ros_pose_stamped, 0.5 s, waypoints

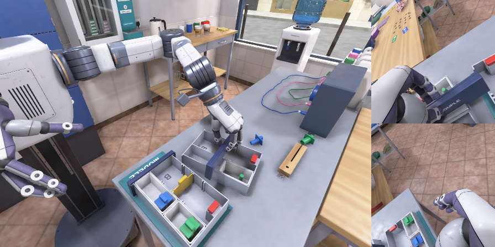R 433 44 1171, 39 73 -56, 67 -64 -36, 96, tips 15 -12 123, 21 106 124, 4 106 125, -13 107 122, -28 104 102. L 553 393 1032, 1 0 -100, -99 -13 -1, 11, tips 14 -36 125, 22 -63 126, 3 -62 126, -10 -40 66, -22 -39 60. Base. Camera 744 37 1424, -55 56 -62, 71 70 -1
right_pose: {position: {x: 0.4331, y: 0.0441, z: 1.1709}, orientation: {x: -0.841, y: -0.270, z: -0.338, w: 0.324}}
right_gripper: {position: 0.0960}
right_thumb: {thumb_x: 0.0149, thumb_y: -0.0120, thumb_z: 0.1231}
right_index: {index_x: 0.0211, index_y: 0.1056, index_z: 0.1242}
right_middle: {middle_x: 0.0039, middle_y: 0.1063, middle_z: 0.1253}
right_ring: {ring_x: -0.0126, ring_y: 0.1067, ring_z: 0.1216}
right_little: {little_x: -0.0282, little_y: 0.1044, little_z: 0.1022}
left_pose: {position: {x: 0.5527, y: 0.3925, z: 1.0317}, orientation: {x: -0.753, y: 0.659, z: -0.003, w: 0.002}}
left_gripper: {position: 0.0111}
left_thumb: {thumb_x: 0.0140, thumb_y: -0.0364, thumb_z: 0.1249}
left_index: {index_x: 0.0217, index_y: -0.0627, index_z: 0.1263}
left_middle: {middle_x: 0.0031, middle_y: -0.0622, middle_z: 0.1261}
left_ring: {ring_x: -0.0101, ring_y: -0.0401, ring_z: 0.0659}
left_little: {little_x: -0.0217, little_y: -0.0388, little_z: 0.0596}
base: {forward: 0.0000, left: 0.0000, turn_left: 0.000}

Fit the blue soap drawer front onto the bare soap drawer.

right_pose: {position: {x: 0.4330, y: 0.0439, z: 1.1710}, orientation: {x: -0.841, y: -0.270, z: -0.338, w: 0.324}}
left_pose: {position: {x: 0.4079, y: 0.4167, z: 1.0093}, orientation: {x: -0.774, y: 0.633, z: -0.001, w: 0.000}}
left_gripper: {position: 0.0000}
left_thumb: {thumb_x: 0.0138, thumb_y: -0.0477, thumb_z: 0.1212}
left_index: {index_x: 0.0211, index_y: -0.0591, index_z: 0.1255}
left_middle: {middle_x: 0.0040, middle_y: -0.0564, middle_z: 0.1243}
left_ring: {ring_x: -0.0101, ring_y: -0.0402, ring_z: 0.0659}
left_little: {little_x: -0.0215, little_y: -0.0388, little_z: 0.0597}
base: {forward: 0.0000, left: -0.0001, turn_left: 0.000}
